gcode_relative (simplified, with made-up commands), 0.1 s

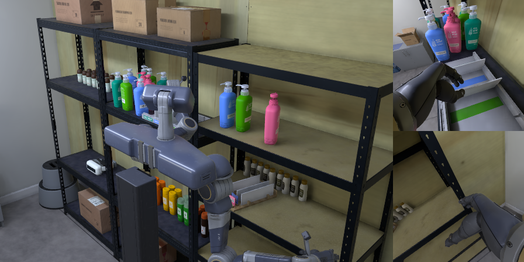R 381 -483 131, 61 63 -49, 72 -70 0, 96, tips 15 -12 123, 21 106 124, 4 106 125, -13 107 122, -28 104 102. L 611 619 416, 49 3 -87, 3 -100 -1, 12, tips 15 -34 124, 24 -61 126, 6 -60 125, -10 -41 61, -22 -40 55. Base. Camera -832 -1067 1139, 64 67 -37, 72 -69 0

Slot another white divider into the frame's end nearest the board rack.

T1 G91 G1 X0.0 Y0.4 Z0.1
T2 G91 G1 X-8.8 Y-3.2 Z14.7 A-0.5 B-2.9 C0.5 S12.5
T2 M100 (little) 0.7 1.1 1.4
